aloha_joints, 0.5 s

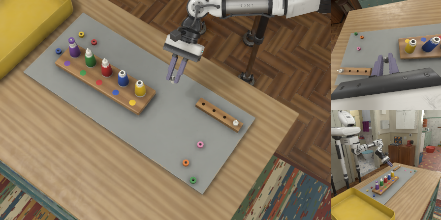R joints -53 100 92 134 133 68 -82, 743 -114 122, 74 -14 -66, -19 -98 0, 15. Torso joints 596. Camera 1439 16 1319, -44 -10 -90, -24 97 1
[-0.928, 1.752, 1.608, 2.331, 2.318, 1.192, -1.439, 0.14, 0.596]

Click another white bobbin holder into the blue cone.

[-0.671, 1.783, 1.551, 2.286, 2.246, 1.240, -1.444, 0.00, 0.597]
